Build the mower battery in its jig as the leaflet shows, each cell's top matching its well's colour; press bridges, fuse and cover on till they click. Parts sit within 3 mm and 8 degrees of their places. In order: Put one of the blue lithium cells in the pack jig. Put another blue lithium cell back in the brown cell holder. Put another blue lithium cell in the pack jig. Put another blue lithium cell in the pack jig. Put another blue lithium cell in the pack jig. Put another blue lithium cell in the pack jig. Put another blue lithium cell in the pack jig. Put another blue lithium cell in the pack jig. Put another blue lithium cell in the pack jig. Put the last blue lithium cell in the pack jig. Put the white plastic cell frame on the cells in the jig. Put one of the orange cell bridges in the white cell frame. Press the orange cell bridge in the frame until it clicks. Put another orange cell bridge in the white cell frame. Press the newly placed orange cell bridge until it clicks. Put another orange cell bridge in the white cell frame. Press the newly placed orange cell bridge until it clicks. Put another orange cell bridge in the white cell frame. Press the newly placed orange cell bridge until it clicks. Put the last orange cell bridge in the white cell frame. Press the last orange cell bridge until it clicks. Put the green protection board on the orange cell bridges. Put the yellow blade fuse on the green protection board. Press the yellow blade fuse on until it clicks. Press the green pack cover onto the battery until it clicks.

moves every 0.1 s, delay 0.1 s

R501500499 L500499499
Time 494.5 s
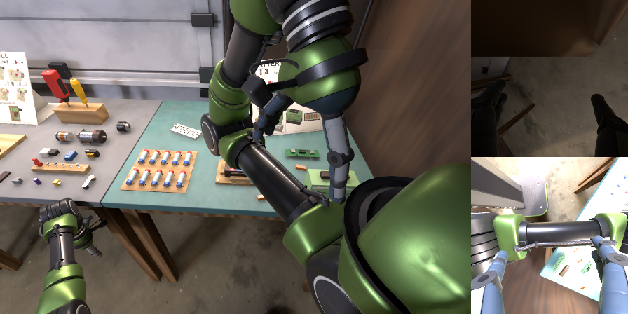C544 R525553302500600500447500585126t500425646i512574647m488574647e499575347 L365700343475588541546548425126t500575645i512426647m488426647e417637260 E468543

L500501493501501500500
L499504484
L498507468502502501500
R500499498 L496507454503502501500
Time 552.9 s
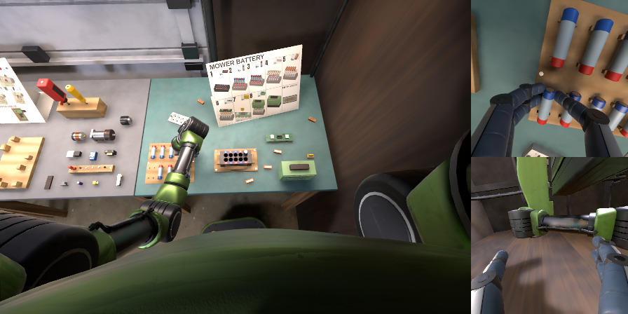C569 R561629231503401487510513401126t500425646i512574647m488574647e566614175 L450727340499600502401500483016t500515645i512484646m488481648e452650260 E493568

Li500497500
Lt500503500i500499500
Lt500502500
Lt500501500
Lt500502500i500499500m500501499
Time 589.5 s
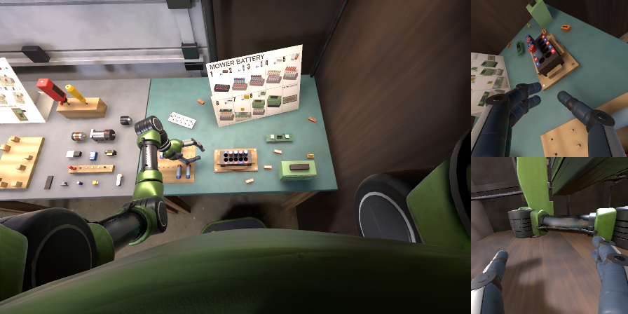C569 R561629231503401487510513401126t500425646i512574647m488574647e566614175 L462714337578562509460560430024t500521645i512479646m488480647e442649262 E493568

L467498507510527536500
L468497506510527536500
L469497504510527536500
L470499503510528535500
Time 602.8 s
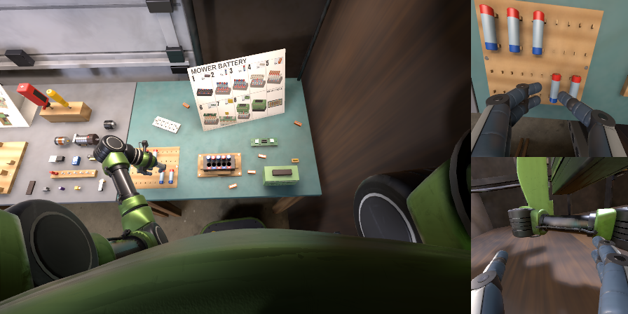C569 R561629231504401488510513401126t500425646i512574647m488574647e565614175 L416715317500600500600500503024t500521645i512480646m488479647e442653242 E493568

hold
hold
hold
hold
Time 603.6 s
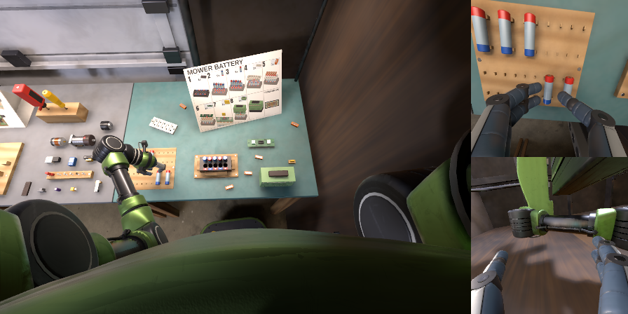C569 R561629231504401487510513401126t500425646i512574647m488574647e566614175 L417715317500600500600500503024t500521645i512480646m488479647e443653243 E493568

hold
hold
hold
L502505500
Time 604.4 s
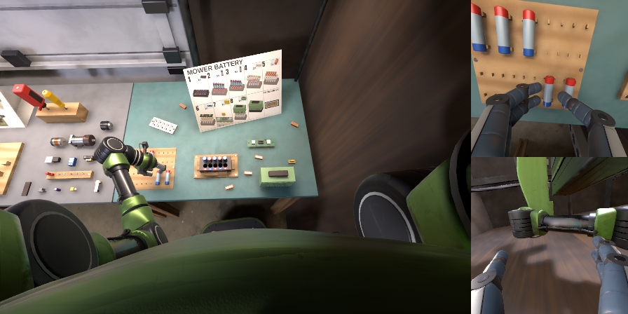C569 R561629231503401487510513401126t500425646i512574647m488574647e566614175 L417718317500600500600500503024t500521645i512480646m488479647e444653244 E493568

L500505500
hold
L501500500500500501500
hold
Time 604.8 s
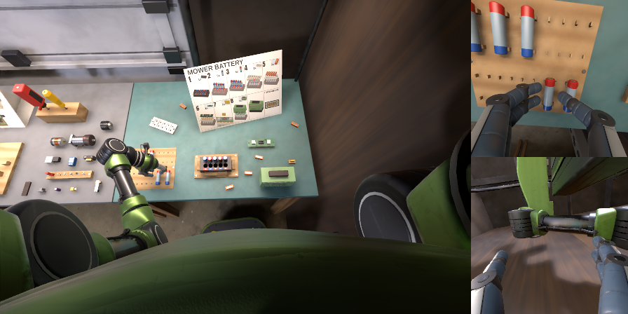C569 R561629231503401487510513401126t500425646i512574647m488574647e567614175 L418721317500600500600500503024t500521645i512480646m488479647e444653244 E493568

hold
L500500500
hold
hold
L499505502
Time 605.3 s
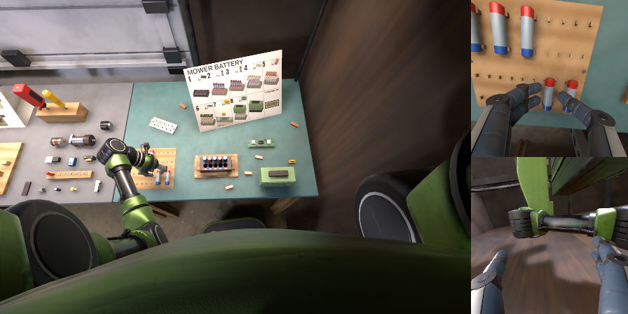C569 R561629231503401487510513401126t500425646i512574647m488574647e566614175 L417721317500600500600500503024t500521645i512480646m488479647e444653244 E493568

L499510503501500499500
L499514503
L500514502
L500513500
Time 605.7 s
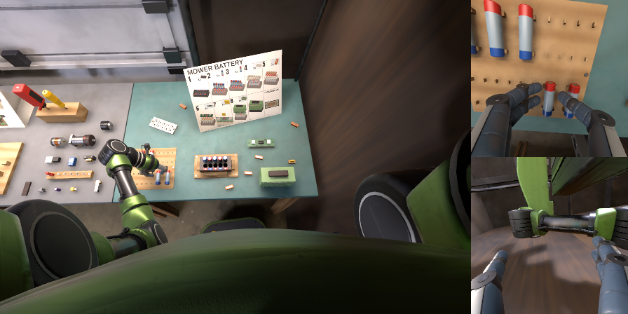C569 R561629231503401487510513401126t500425646i512574647m488574647e566614175 L417724318500600500600500503024t500521645i512480646m488479647e443652245 E493568

L500510500
L500506500
hold
hold
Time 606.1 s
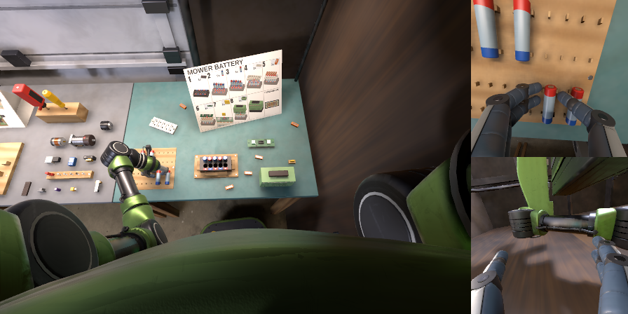C569 R561629231503401487510513401126t500425646i512574647m488574647e566614175 L417727318501600501600499503024t500521645i512480646m488479647e443652245 E493568

hold
Lt500497500i500503500m500504500
L500500499i500504500m500505500
Lt500497500
Lt500502500i500504500m500505500
Li500499500m500505500
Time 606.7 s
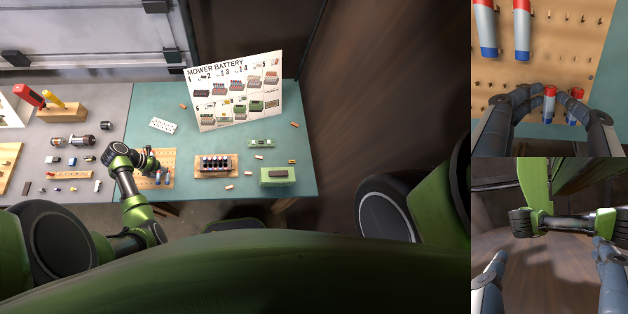C569 R561629231503401487510513401126t500425646i512574647m488574647e566614175 L417727318500600501600500503019t500519645i512482646m488484647e443652245 E493568

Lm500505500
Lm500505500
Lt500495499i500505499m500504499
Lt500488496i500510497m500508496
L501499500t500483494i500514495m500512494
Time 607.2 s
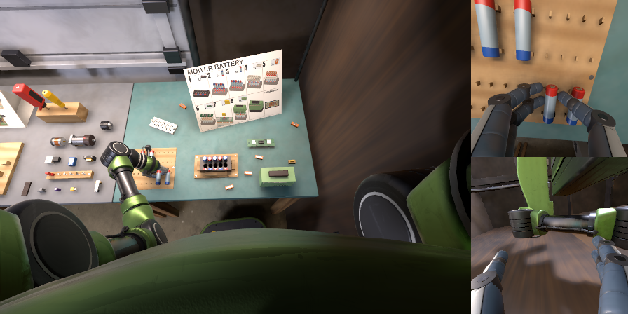C569 R561629231503401487510513401126t500425646i512574647m488574647e566614175 L417727318500600501600500503019t500521645i512482646m488487647e443652245 E493568

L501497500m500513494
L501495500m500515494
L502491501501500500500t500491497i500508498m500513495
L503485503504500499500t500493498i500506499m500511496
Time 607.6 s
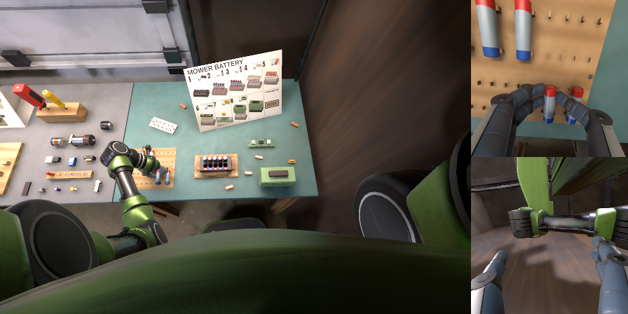C569 R561629231503401487510513401126t500425646i512574647m488574647e566614175 L417727318500600501600500503012t500516644i512486645m488487646e443652245 E493568

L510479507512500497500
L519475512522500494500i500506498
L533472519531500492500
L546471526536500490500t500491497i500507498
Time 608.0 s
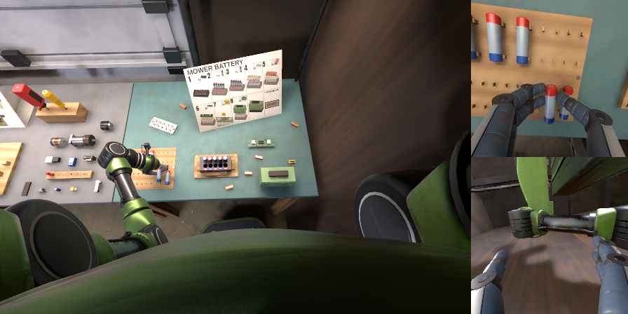C569 R561629231503401487510513401126t500425646i512574647m488574647e566614175 L420721320503599512600496503013t500517644i512486646m488488646e446653240 E493568

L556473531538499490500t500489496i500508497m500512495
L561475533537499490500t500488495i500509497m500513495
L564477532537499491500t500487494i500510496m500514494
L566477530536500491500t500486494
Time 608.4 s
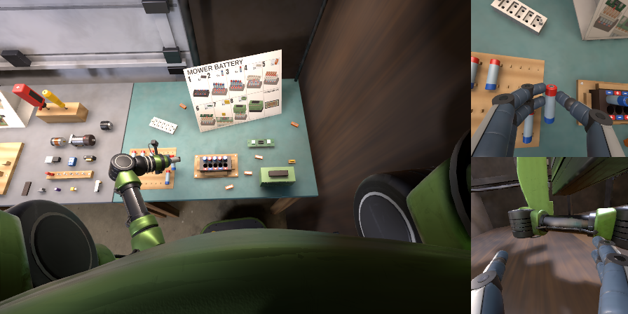C569 R561629231503401487510513401126t500425646i512574647m488574647e566614176 L437711331513585552599485500012t500517644i512487646m488488646e453652228 E493568

L568476522536500492500t500486495
L569476513536500493500
L568478498535500494500
L564482484533501496500
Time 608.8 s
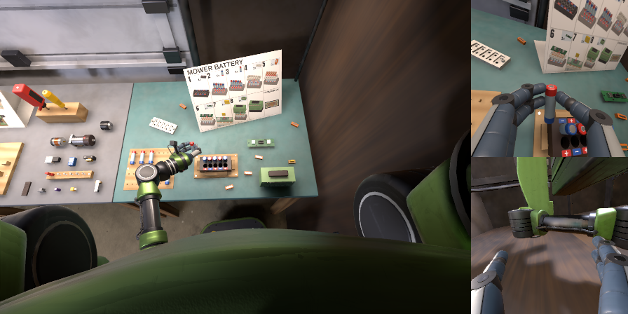C569 R561629231503401487510513401126t500425646i512574647m488574647e566614175 L460702340520555581597478492012t500517644i512487646m488488646e453650217 E493568

L556488469530502500500
L548495460527503503500
L539504456523503507500
L531513457520503509500
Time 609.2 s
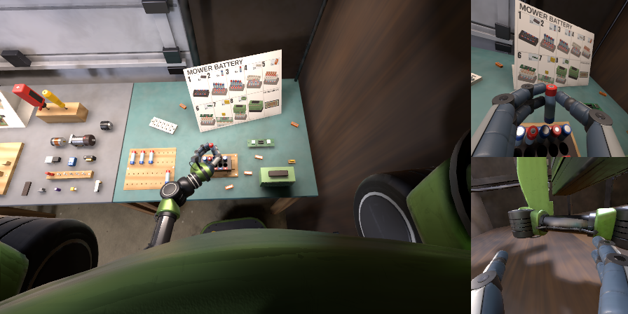C569 R561629231503401487510513401126t500425646i512574647m488574647e566614176 L481696333522522595597481482012t500517644i512487646m488488646e444647207 E493568

L523519468517502510500
L517523480515502510500t500489496i500509497m500512495
L513522497511501507500t500491497i500507497m500510496
L509520507
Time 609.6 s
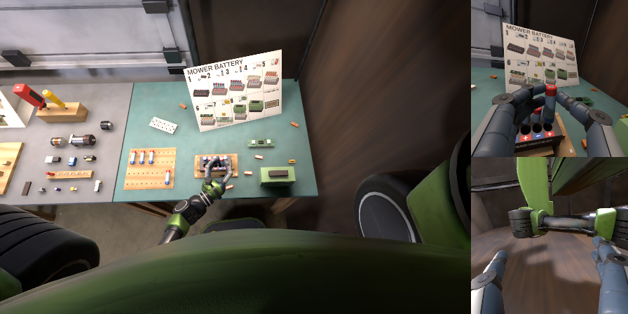C569 R561629232503401487510513401126t500425646i512574647m488574647e566614176 L490701321523504597597496477012t500517644i512487646m488488646e436647207 E493568

L505513510
Li500507498
hold
hold
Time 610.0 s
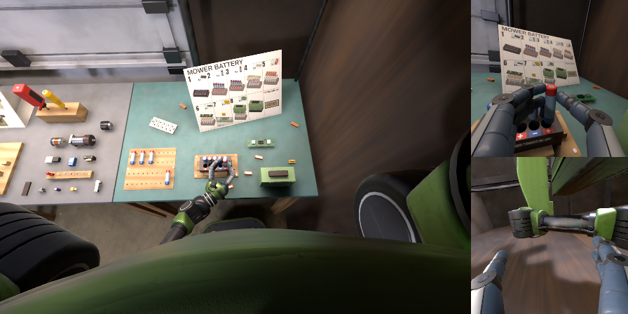C569 R561629231503401487510513401126t500425646i512574647m488574647e566614175 L492706323523499597597500477013t500517644i512487646m488488646e437649213 E493568

hold
hold
hold
hold
hold
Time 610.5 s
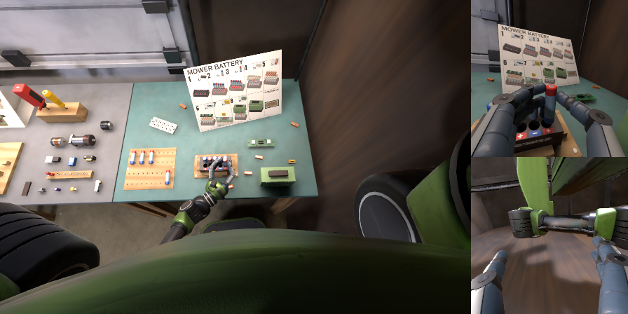C569 R561629231503401487510513401126t500425646i512574647m488574647e566614176 L492706323523500597597500477013t500517644i512487646m488488646e437649213 E493568

L500500501
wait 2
L500502502501500501500
L500503503501500503500
L500505504502500504500
L499506503
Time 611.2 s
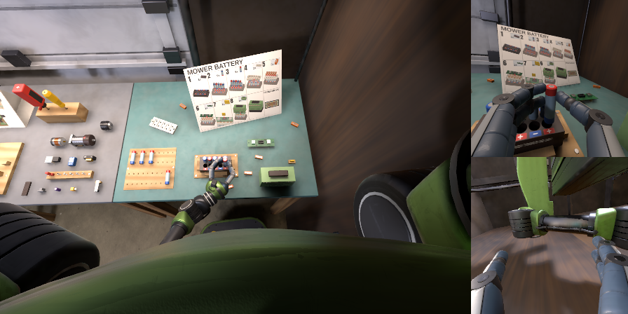C569 R561629231503401487510513401126t500425646i512574647m488574647e566614176 L492707324523499597597502477013t500517644i512487646m488488646e437649214 E493568

L499507502
L499507501
L500507501
L500507500
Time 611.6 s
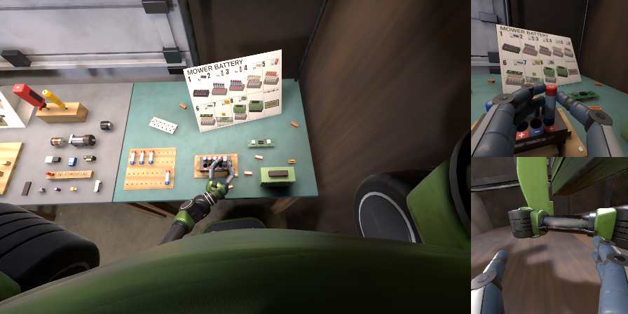C569 R561629231503401487510513401126t500425646i512574647m488574647e566614176 L492709324523498597597504477013t500517644i512487646m488488646e438650216 E493568

L500509500500499501500i500508496
L500507501i500508497m500510497
L500508501
L500507501i500507497
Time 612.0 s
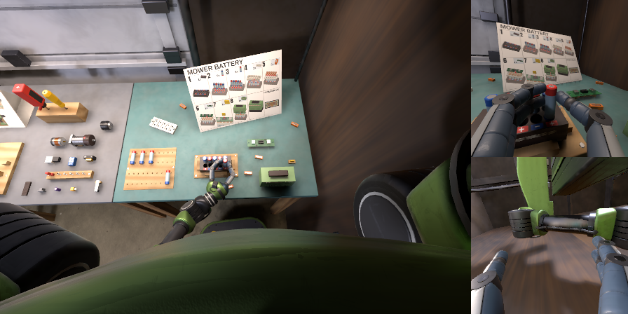C569 R561629231503401487510513401126t500425646i512574647m488574647e566614176 L492711324522498597597505478013t500517644i512487646m488488646e439650217 E493568

L500507501
L500507501
L500507501
L500506501
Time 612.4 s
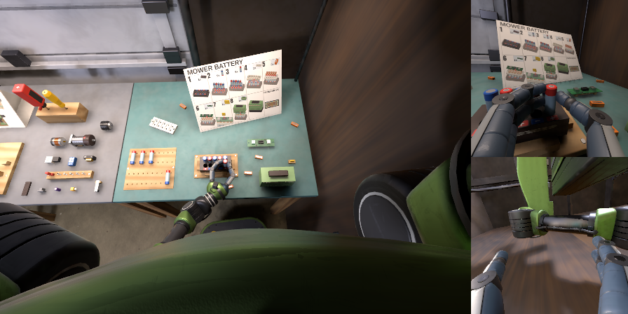C569 R561629231503401487510513401126t500425646i512574647m488574647e566614176 L492714324522498597597505478013t500517644i512487646m488488647e440651219 E493568

hold
hold
hold
L500501501t500492497m500509496
Lt500496499i500503499m500504499
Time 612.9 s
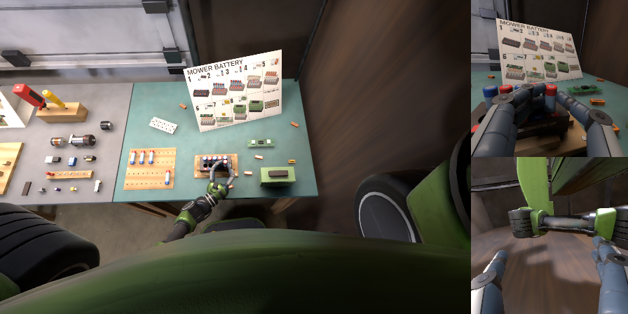C569 R561629231503401487510513401126t500425646i512574647m488574647e566614176 L492715324522498597597505478013t500517644i512487646m488488647e440651221 E493568

L500501501t500501500i500499500m500499500
L500500500t500502500i500498500m500498500
L499497495t500503500i500497500m500497500
L497494489t500503500i500497500m500497500
